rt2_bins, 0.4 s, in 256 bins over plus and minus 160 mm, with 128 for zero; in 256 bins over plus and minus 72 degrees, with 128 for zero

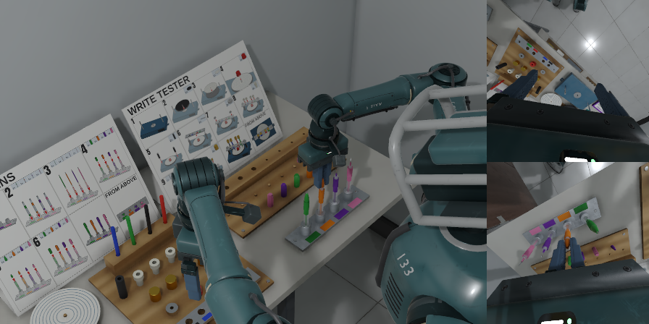R 335 -365 994, 0 0 -100, 67 74 0, 10. L 453 110 1203, 0 0 -100, 0 100 0, 110. Base. Camera 144 819 2134, 23 -71 -67, -96 -27 -4

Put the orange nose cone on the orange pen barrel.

0 128 128 124 128 128 128 240 128 128 128 128 128 128 0 128 128 128
